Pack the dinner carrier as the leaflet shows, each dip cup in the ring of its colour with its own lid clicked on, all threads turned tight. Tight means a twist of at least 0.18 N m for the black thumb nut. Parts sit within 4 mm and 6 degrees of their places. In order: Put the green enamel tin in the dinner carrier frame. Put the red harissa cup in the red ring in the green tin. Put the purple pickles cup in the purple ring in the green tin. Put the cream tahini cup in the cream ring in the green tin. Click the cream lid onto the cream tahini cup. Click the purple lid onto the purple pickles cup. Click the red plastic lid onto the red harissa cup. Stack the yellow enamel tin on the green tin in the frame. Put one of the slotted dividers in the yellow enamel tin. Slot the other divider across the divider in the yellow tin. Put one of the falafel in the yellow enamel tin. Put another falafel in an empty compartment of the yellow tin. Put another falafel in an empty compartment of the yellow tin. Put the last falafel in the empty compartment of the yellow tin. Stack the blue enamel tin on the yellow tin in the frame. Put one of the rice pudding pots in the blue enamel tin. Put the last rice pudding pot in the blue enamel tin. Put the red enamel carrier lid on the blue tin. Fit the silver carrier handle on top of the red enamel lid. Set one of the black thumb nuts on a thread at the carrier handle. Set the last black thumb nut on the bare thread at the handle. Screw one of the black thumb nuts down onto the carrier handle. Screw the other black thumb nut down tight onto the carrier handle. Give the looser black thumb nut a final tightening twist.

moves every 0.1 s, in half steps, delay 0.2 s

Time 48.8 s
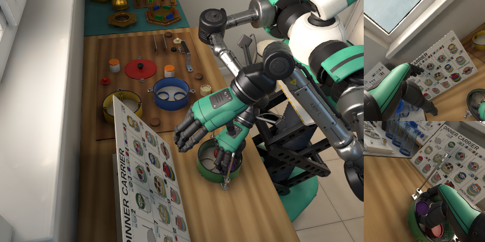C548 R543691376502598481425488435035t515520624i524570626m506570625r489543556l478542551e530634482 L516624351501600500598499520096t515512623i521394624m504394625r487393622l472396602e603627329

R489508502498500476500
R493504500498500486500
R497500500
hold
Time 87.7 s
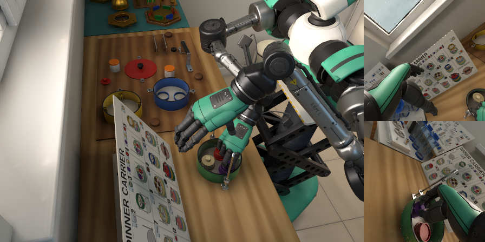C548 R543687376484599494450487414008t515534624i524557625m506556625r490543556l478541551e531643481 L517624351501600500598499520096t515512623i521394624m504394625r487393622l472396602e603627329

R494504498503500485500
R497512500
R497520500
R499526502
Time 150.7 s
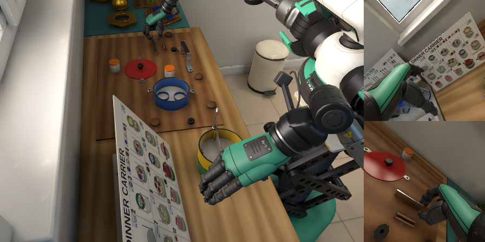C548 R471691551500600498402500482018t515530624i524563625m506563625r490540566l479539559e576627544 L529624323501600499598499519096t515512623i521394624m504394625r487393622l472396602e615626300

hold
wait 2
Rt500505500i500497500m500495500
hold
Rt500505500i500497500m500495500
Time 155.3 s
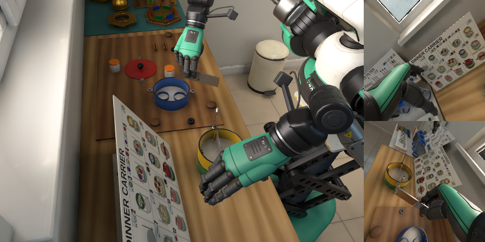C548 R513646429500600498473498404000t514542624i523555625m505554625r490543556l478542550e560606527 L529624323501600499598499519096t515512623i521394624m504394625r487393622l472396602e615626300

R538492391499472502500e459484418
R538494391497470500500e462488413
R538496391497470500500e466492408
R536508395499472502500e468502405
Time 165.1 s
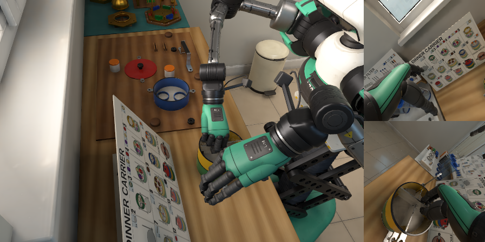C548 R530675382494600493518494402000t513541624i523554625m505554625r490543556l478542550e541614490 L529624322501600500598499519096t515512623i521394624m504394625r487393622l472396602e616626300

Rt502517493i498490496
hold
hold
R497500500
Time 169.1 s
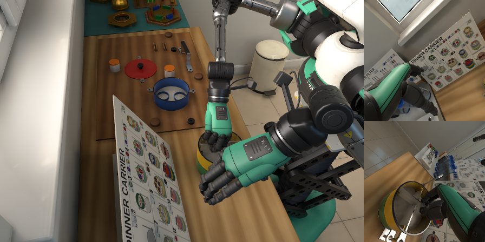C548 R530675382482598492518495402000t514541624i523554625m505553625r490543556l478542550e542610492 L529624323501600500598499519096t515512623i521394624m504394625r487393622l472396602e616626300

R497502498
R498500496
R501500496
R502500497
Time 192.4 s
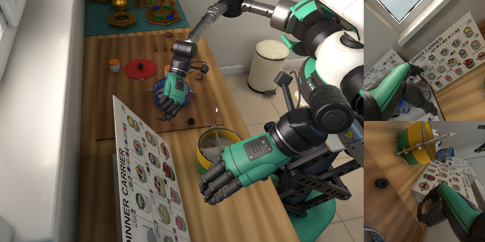C548 R491677416447584484530501405018t515524624i515569625m507545565r490542558l478542553e549628518 L529624323501600499598499519096t515512623i521394624m504394625r487393622l472396602e616626300

R550454435512474474500
R551462434513474475500e474480421
R549472434513472475500e477480413
R549482434515474476500
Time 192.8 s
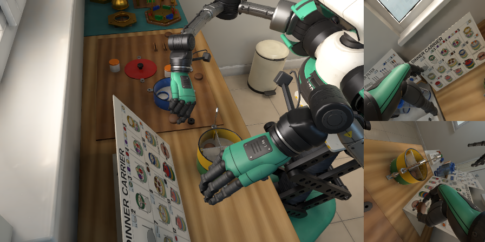C548 R500668405464592483545501411018t515524624i515569625m507545564r490542558l478542553e543624505 L529624323501600499598499519096t515512623i521394624m504394625r487393622l472396602e616626300

R549492434517474477500
R550500432517474480500
R551506434517472480500
R551510434518474479500
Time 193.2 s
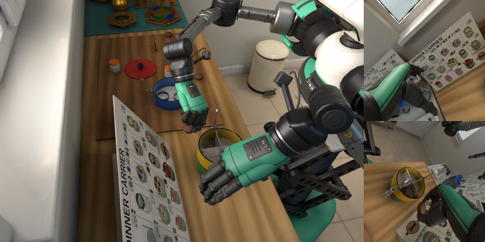C548 R513663390485598489563500423018t515524624i515569625m507545564r490542558l478542553e539621487 L529624323501600499598499519096t515512623i521394624m504394625r487393622l472396602e616626300

R547510436519474481500e517500379
R540510445516478485500
R530504460510484490500
R517504480505492494500
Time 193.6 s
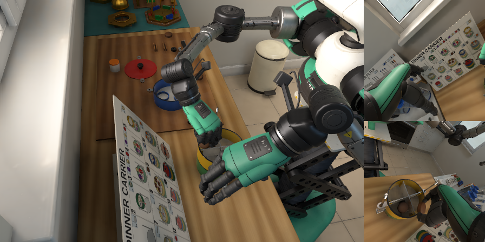C548 R522664379499600498575499434018t515524624i515569625m507545564r490542558l478542553e540622464 L529624323501600499598499519096t515512623i521394624m504394625r487393622l472396602e616626300

R506500495
hold
hold
hold
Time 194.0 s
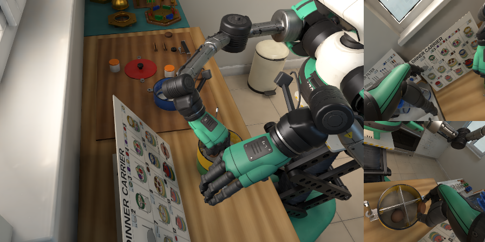C548 R528666372506600505581498442018t515524624i515570625m507545564r490542558l478542553e544623453 L529624322501600499598499519096t515512623i521394624m504394625r487393622l472396602e616626300

hold
hold
hold
R505514504503500500500
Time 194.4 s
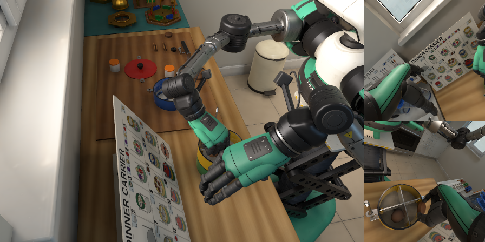C548 R528665373506600505581498442018t515524624i515570625m507545564r490542558l478542553e544623454 L529624322501600500598499519096t515512623i521394624m504394625r487393622l472396602e616626300

R510530507
R509544504
R502548501
R498546499
R498540499
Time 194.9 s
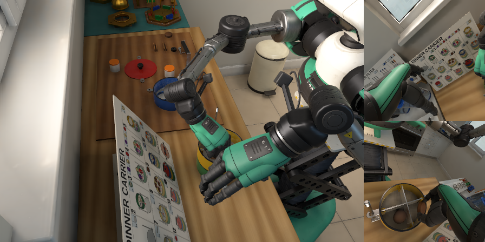C548 R529670373506600506581499442018t515524624i515570625m507545564r490542558l478542553e543625455 L529624322501600500598499519096t515512623i521394624m504394625r487393622l472396602e616626300

R501528498e501506498
R500520500
R500508500
hold
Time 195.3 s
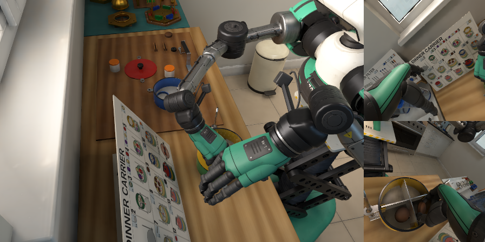C548 R529679373506600506581499442018t515524624i515570625m507545564r490542558l478542553e543629455 L529624322501600500598499519096t515512623i521394624m504394625r487393622l472396602e616626300

hold
R500500500t500505499i500495499r500501499
Rt500502500i500498500r500500499
Rt500499500i500501500r500499500
Rt500499500i500501500r500500501
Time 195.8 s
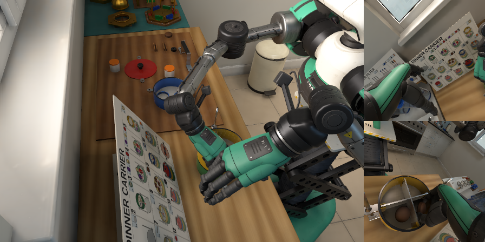C548 R529680373506600506581499442018t515524624i515569625m507545564r490542558l478542553e543629454 L529624323501600499598499519096t515512623i521394624m504394625r487393622l472396602e616626300

Rt500498500i500502500
R502496501t500497500i500503500
R502474501t500496500
R500444500i501503500
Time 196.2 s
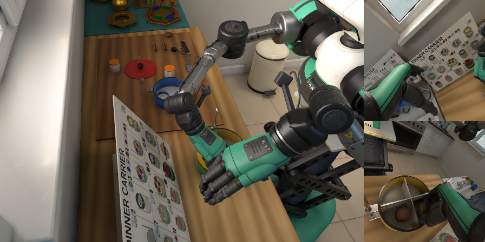C548 R529680373506600506581499442019t516524625i515570626m507545564r490542558l478542552e543629454 L529624322501600500598499519096t515512623i521394624m504394625r487393622l472396602e616626300

R499410502t500497500
R498394506500502500500m500499505r500498503l501498503
R493402530502512497500t499500500i500499500m500500506r500499505l500499503e493452530
R483428560506522492500m500500506r500500504l501497504e485462564
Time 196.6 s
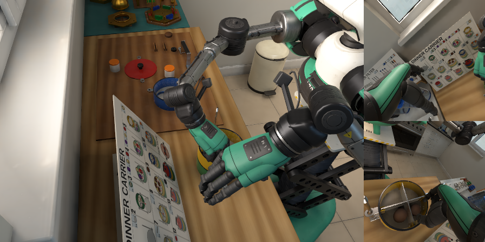C548 R529670373506600506581499442024t516520625i515573626m507545564r490542558l478542552e543625454 L529624323501600499598499519096t515512623i521394624m504394625r487393622l472396602e616626300

R475470588509532487500m500500505r500501503l501498503
R472504601509538484500t500501500r500500502l501499503
R472524606509540484500m500499503
R470528607511540486500r500500502e495516611
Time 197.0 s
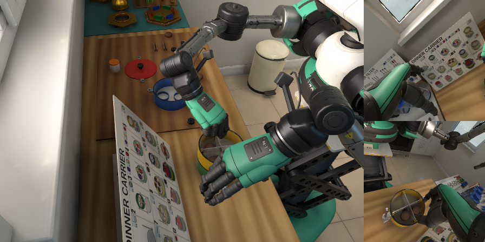C548 R527656381509599508575498434024t515520625i515573626m507544571r490541563l479539556e541618465 L529624322501600500598499519096t515512623i521394624m504394625r487393622l472396602e616626300

R472528606511538486500r500499502l500500501e506510606
R474526605509538484500e512510601
R478528608507538483500e521514603
R478528611507540483500e526514599
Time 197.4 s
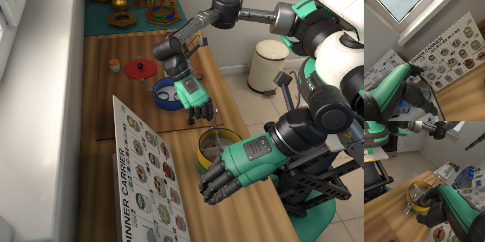C548 R520661404523597510551497414022t515521625i515573626m507543574r490541565l479539559e539621488 L529624323501600500598499519096t515512623i521394624m504394625r487393622l472396602e616626300

R481530610506540485500e533516597
R484528610505540484500e540516591
R488528611505538484500e546516586
R491526613503538482500e553514584
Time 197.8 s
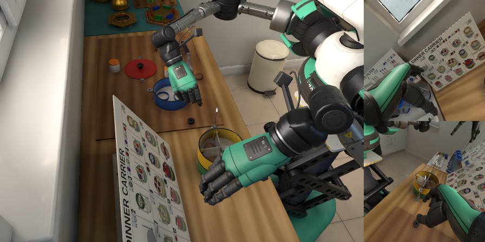C548 R516666423535593507529497404022t515521625i515573626m507543574r490540566l479539559e544624508 L529624323501600500598499519096t515512623i521394624m504394625r487393622l472396602e616626300

R496528614502538484500e556514579
R499528613500540483500e565514577
R501528613499540484500e565512570
R506530614497538483500e571512565
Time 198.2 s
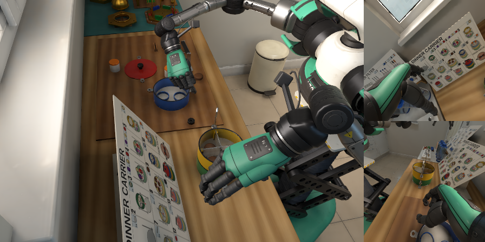C548 R514672448547588497498497400022t515521625i515573626m507543574r490540566l479539559e555627526 L529624323501600500598499519096t515512623i521394624m504394625r487393622l472396602e616625300

R507528615497538483500e570510557
R507526615497538483500e569506548
R507528615497538483500
R508528610497538483500
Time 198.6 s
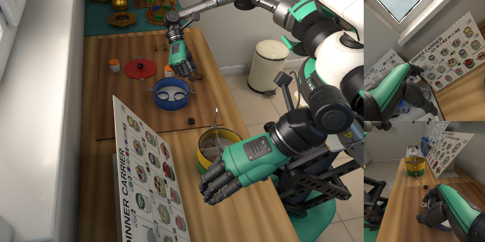C548 R515677470554582481471497404022t515521625i515573626m507543574r490540566l479539559e569630539 L529624323501600500598499519096t515512623i521394624m504394625r487393622l472396602e616626300

R506524594498532486500
R505518571498524489500
R503508537499512494500
R502502514
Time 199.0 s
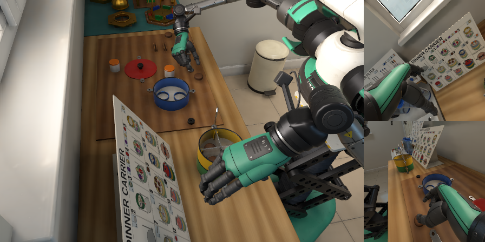C548 R516683491556575465447500415022t515521625i515573626m507543574r490540566l479539559e580631546 L529624323501600500598499519096t515512623i521394624m504394625r487393622l472396602e616625300

hold
hold
hold
hold
hold
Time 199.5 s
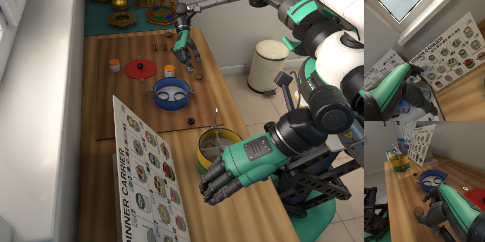C548 R517684496556574462442501418022t515521625i515573626m507543574r490540566l479539559e582631547 L529624322501600500598499519096t515512623i521394624m504394625r487393622l472396602e616625300

R505518494t500496500i500505500
R511536488
R516548485497500500500t500496500
R515548486
R510544490
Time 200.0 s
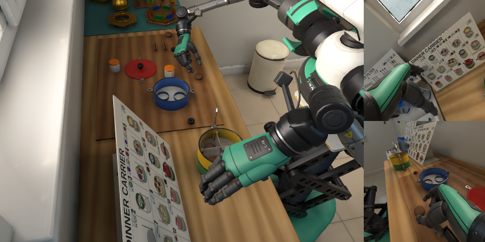C548 R518688495556574462443501418027t515518625i515577626m507543574r490540566l479539559e582631547 L529624323501600499598499519096t515512623i521394624m504394625r487393622l472396602e616625300

R506534495
R503518500
hold
hold
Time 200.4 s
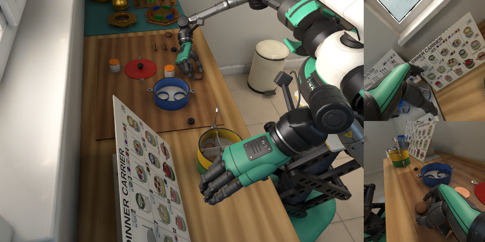C548 R520696493555574461443500418029t515517625i515578626m507543574r490540566l479539559e582633547 L529624323501600499598499519096t515512623i521394624m504394625r487393622l472396602e616625300

hold
Rt500504500i499497500
Rt500507500i499495500
Ri500495500
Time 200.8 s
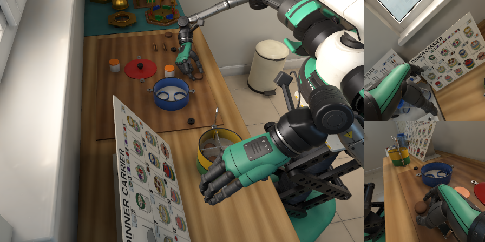C548 R520696493555574462443501418029t515517625i515578626m507543574r490540566l479539559e582633547 L529624323501600500598499519096t515512623i521394624m504394625r487393622l472396602e616625300

Rt500505500i500494500
Rt500505500i500494500
Rt500500499i500498500
Rt501504499i501495499m500500499r500500499
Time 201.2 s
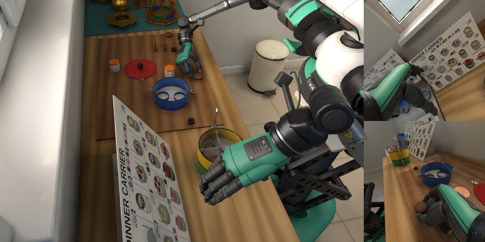C548 R520696493555574462443501418020t515523625i515573626m507543574r490540566l479539559e582633547 L529624322501600500598499519096t515512623i521394624m504394625r487393622l472396602e616625300

Rt500507498i501492498m500500497r500500497l500500498
Ri501493498l501500497
Rt501508499i501493499m500500497r500500497
Rt501508499m500500497r500500497l501501497
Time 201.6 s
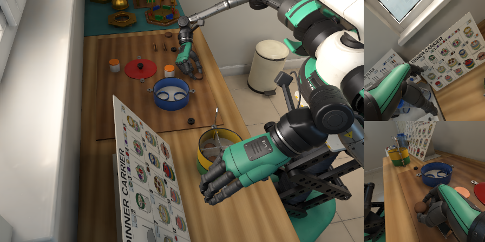C548 R520696493555574462443501418019t515523624i515570626m507543573r491540565l479539559e582633547 L529624322501600500598499519096t515512623i521394624m504394625r487393622l472396602e616625300

Rm500500497
Rm500500497r500500497l500500498
Rm500500497r499500497l500500498
R500488500
R501462498500500500500m500501498r500501498l500501499
